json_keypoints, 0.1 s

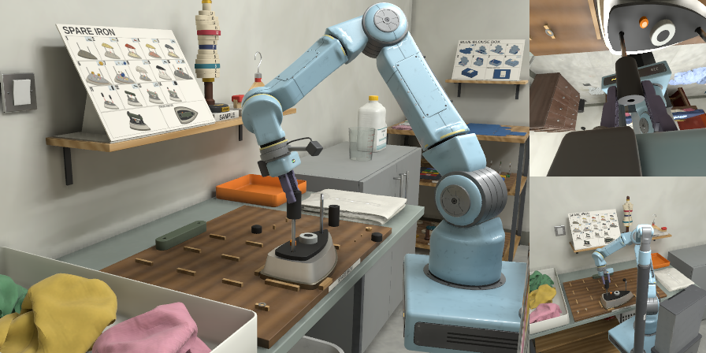R 428 57 211, -35 5 -94, -11 -99 -1, 31. Base. Camera 223 1192 513, 22 -95 -22, -97 -23 0
{"arm": {"points": [470.3, 51.3, 323.5, 431.2, 82.3, 211.5, 425.6, 31.9, 211.0]}, "base": [0.0, 0.0, 0.000]}

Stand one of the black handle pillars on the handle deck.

{"arm": {"points": [470.3, 51.4, 304.6, 430.9, 79.5, 192.4, 426.0, 34.7, 192.0]}}
